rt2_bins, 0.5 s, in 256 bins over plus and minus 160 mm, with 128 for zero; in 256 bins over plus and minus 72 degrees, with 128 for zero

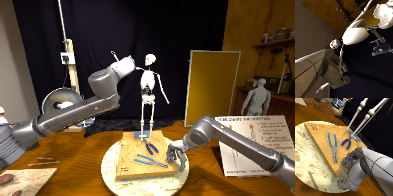R 613 -138 86, -7 -3 -100, 86 51 -8, 51, tips 13 18 134, 25 87 136, 7 84 135, -11 84 131. L 769 116 540, 95 30 7, -23 84 -48, 16, tips 16 -33 134, 24 -64 134, 6 -65 135, -11 -66 131. Base. Head 0 15. Camera 141 1 544, 97 0 -26, 0 -100 0

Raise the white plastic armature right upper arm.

0 128 128 128 128 128 128 172 128 128 128 128 127 128 128 128 128 128 128 128 127 130 127 128 128 128 254 128 128 128 128 128 128 128 128 128 128 128 128 128 128 128 128 128
